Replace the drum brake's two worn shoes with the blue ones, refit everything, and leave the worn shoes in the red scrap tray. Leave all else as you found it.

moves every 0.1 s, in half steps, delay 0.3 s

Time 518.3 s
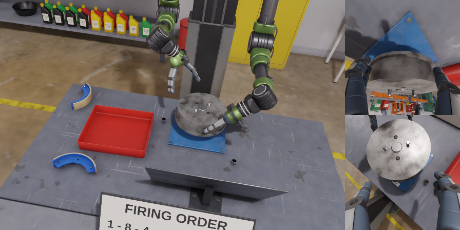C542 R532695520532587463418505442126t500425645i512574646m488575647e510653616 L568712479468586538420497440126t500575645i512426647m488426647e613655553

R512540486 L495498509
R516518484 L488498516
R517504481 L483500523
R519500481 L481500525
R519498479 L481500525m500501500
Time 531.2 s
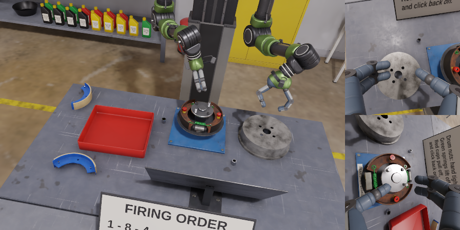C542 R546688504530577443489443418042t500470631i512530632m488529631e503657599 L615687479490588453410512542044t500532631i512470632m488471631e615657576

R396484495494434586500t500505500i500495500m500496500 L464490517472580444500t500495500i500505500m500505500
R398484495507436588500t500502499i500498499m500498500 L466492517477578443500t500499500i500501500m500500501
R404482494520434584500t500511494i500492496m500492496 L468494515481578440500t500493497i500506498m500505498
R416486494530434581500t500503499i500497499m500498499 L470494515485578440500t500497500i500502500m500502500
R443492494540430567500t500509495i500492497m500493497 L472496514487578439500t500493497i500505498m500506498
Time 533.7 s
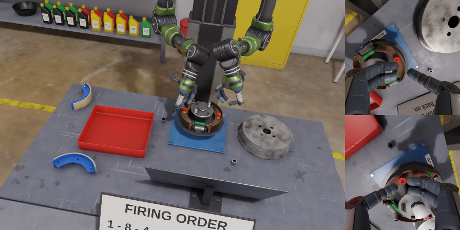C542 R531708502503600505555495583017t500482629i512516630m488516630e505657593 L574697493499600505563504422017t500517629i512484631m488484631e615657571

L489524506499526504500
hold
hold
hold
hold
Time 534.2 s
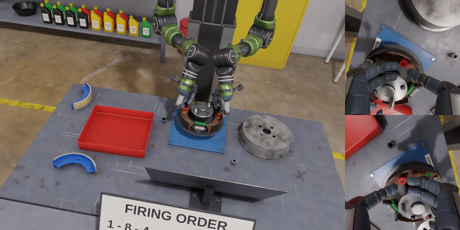C542 R532708502503600505555495583017t500482629i512516630m488516630e505657593 L569708495499600506526506404017t500517629i512484631m488484631e619657576

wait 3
L502500500
R502500500
L502500500
R502500500500498500500
hold
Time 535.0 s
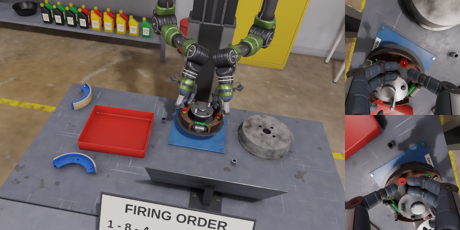C542 R532708502503600504555495583017t500482629i512516630m488516630e505657593 L569708495498600505525506403017t500517629i512484631m488484631e619657577

hold
hold
R504516499 L500520500
R508534497 L500538498
R508540497 L502544498
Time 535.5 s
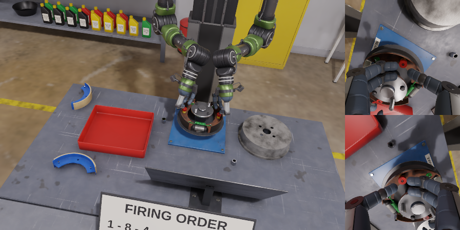C542 R532708501503600505555495584017t500482629i512516630m488516630e505657592 L569708495498600505525506403017t500517629i512484631m488484631e619657577

R504534499 L502536500
R500524502 L502524502
R498516502m500500501 L502514502
Lt500501501
hold
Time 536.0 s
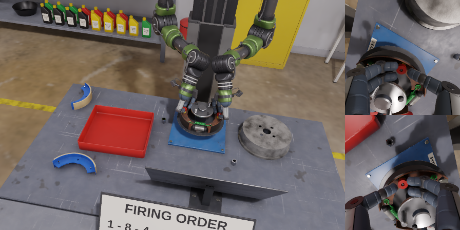C542 R533715501503600505554494584017t500482629i512516630m488517630e506657592 L569715494498600505525506403016t500517629i512484631m488483631e619657576

Lt500502502
Rt500503501i500496500m500495500 Lt500498502i500504500m500504500
Rt500504501i500495500 Lt500497502i500505500m500505500
Rt500499501m500494499 Lt500496501i500501500m500505500
Ri500501500m500494499 Lt500502501m500505500
Rm500494499 Lt500502500i500499499m500506499
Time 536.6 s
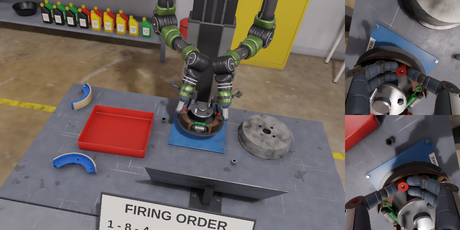C542 R533716501503600504554495584016t500484629i512516630m488517631e505657592 L569716494498600505525505403015t500516628i512483631m488483631e619657577

Rm500494500 Lm500506499
Rm500494500 Lt500497499i500503499m500502499
Rm500494500 L502502502t500492496i500507497m500504497
Rt500504498i500496498m500496497 Lt500488493i500510496m500507495
Rt500509495i500493496m500494494 Lt500488492i500509495m500509494
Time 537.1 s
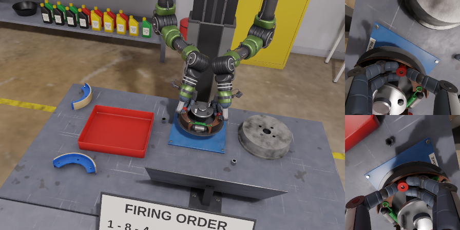C542 R533716501503600504554495584011t500485629i512515631m488511631e505657592 L569716495498600505525505403010t500514629i512484631m488489631e619657577

Rt500512493i500490495m500491493
Lt500489494
Rm500491495 Li500509496m500508496
hold
hold
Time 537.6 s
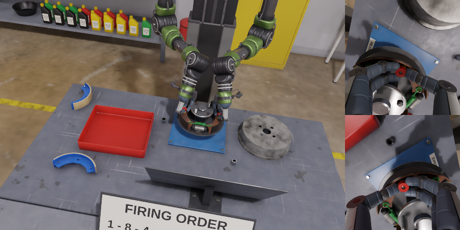C542 R532716501503600504554495584007t500487627i512514630m488508630e505657592 L569716494498600505525506403006t500511627i512486630m488490630e619657577

hold
hold
R501496504
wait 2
Rt500507496i500493497m500495497
Rt500502499i500497499m500499499
Rt500499500i500501500m500501500
Rt500498500i500502500m500502500
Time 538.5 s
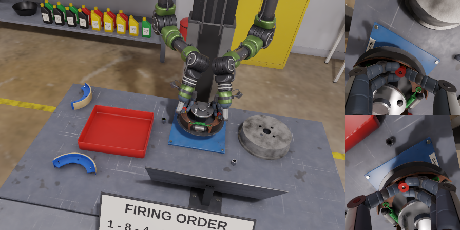C542 R532716501503600505554495584005t500487627i512514630m488505629e505657592 L569716494498600505525506403006t500511628i512486630m488490630e619657577

Rt500498500i500503500m500503500
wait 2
Ri500500499m500503500
R501498504500502500500t500498500i500498500
R501498504500508500500i500498500m500503500
R499498504500516500500t500497502i500497501m500498501
Ri500496501m500501501
Ri500496500
Ri500495500
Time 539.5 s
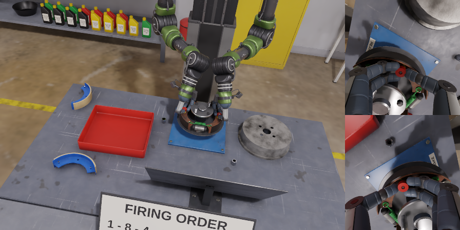C542 R532716501503600505555495583011t500484627i512516630m488509630e505657592 L569716494498600505525506403006t500511628i512486630m488490630e619657577

Rt500500501i500499499m500498499
Rt500505498i500496497m500494497 Lt500490495i500510495
Rt500509495i500493495m500491495
Rt500510494i500491495m500490494
Rm500489494
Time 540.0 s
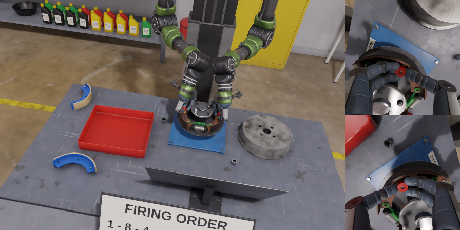C542 R532716501503600504559495580010t500484628i512512631m488510631e506657592 L569716494498600505525505403006t500511628i512486630m488490630e619657577

Rt500509495
Ri500493497m500490495
hold
hold
R500488502 L503488504
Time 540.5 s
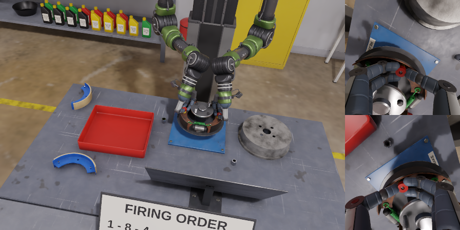C542 R532716501503600504559495580007t500486627i512510629m488509630e506657592 L569716494498600505525505403006t500512628i512486630m488490630e619657577

R500476502 L503476504
R500466500 L502466502
R502460500 L500460502
R502472502 L501474504
R502486502500502500500t500507497m500491495 Lt500493496i500506496m500505497
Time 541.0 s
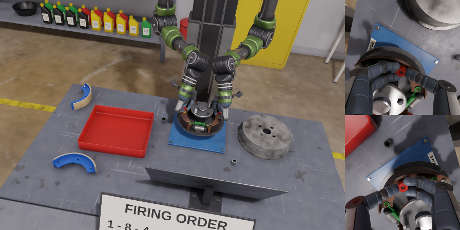C542 R532715501503600505559494580007t500486627i512510630m488509631e506658592 L570715495499600506525506403006t500512629i512487630m488490631e619657577

Rt500505498i500495497m500493495 L500496500
hold
hold
Rm500493496
R499490504t500504498i500496498m500494497 L500490502t500494497i500506497m500504498
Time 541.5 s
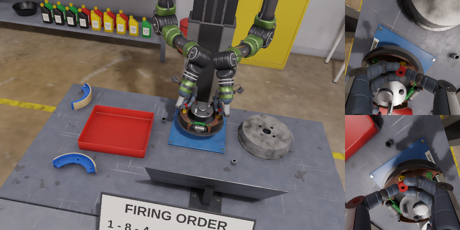C542 R532710501503600504560495580007t500486627i512511630m488508631e506657591 L570710495498600505525506403007t500512629i512487630m488490630e619657577

R500474502t500503499i500497498m500495497 L500474502t500495498i500505498
R494466487500498500500 L502466484500502500500t500496498i500504498m500503498
R484470458500494500500t500502499i500498499m500496497 L502470455500506500500
R468486422500488500500m500496498 L504484417500510500500t500497498
R455500387498482500500i500499499 L503500380498512500500i500503498m500503499
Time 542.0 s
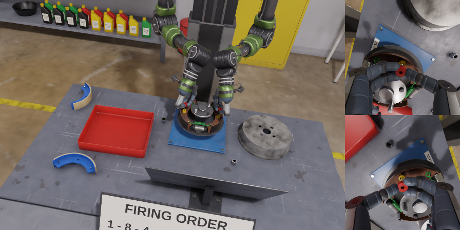C542 R532708501503600504560495580007t500485628i512511630m488508631e506657591 L570708495498600505525505403007t500512629i512486630m488490631e619657577

R448514366498478500500t500503499m500497498 L505510356498514498500m500502499
R445520356498478502500m500496498 L506518346496516499500t500496498m500503499
R446538364498478502500i500498499 L507536351496516501500i500504499
R450564380496480503500t500504498 L505564370496514501500t500495497i500504498m500504498
R460596407496484501500 L505596398496510501500
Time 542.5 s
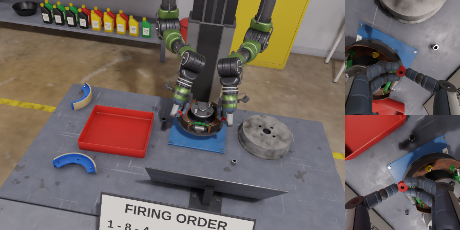C542 R524707481503600505551495586008t500484628i512511630m488508631e510657579 L570707473499600505518505402008t500513629i512486629m488489631e611657565

R472622435496490501500 L504622431498508500500i500504498
R484628462498494500500m500495497 L502628459t500496498
R493616481498496500500 L501614480
R499588492 L501588492
R500560500 L500562500
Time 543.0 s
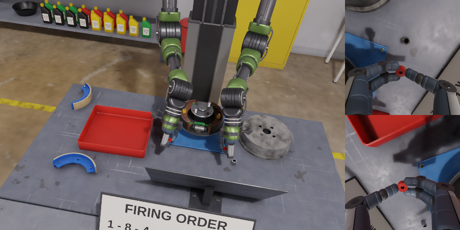C542 R516722459502600504541495591008t500485628i512511630m488508631e511652558 L571721449499600505509505401007t500512629i512486629m488489631e604652543

R501536504 L500536502
Rt500502500i500498500m500496498 Li500503499m500503499
Ri500499500m500497498 L501504504t500497499m500502499
hold
hold
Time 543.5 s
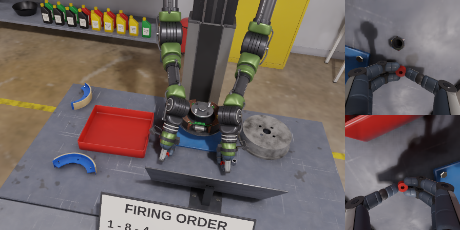C542 R515740456501600504539496592008t500485628i512511630m488508631e512648549 L572740446499600504508504400007t500512629i512486630m488489631e600648535

Rt500501499m500498499 Lt500498499i500501499m500501499
Rt500500499i500499500m500499500 Lt500500499i500501500m500501500
Rt500498500i500502500m500501500 Lt500501500i500499500m500499500
Rt500497500i500503500m500503500 Lt500503500i500497500m500497500
Rt500496500i500505500m500504500 Lt500504500i500496500m500496500
